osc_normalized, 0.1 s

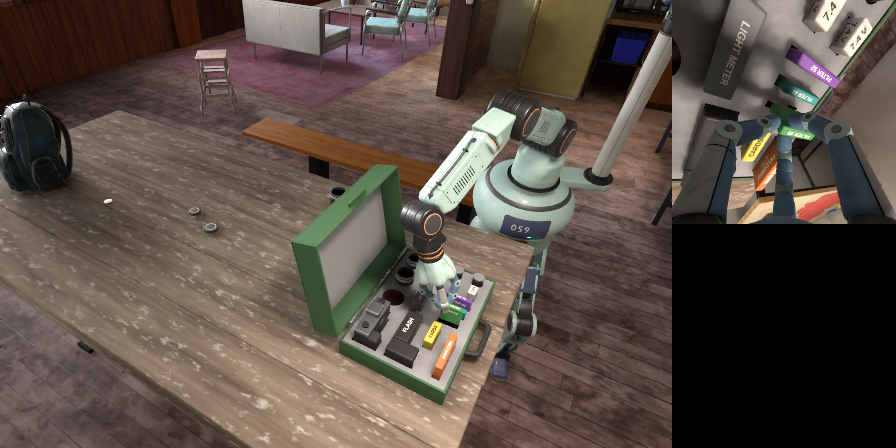R 537 -254 107, 5 35 -94, 28 90 35, 12, tips 0 -13 146, 12 7 146, -13 8 146. Base. Camera 1336 -347 921, -78 -18 -60, -24 97 1

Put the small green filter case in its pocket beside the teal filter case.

[0.000, -0.001, -0.008, -0.004, 0.000, -0.005, 0.99, 0.000, 0.000, 0.000, 0.000, 0.000, 0.000, 0.000, 0.000, 0.000, 0.000, 0.000, 0.000]
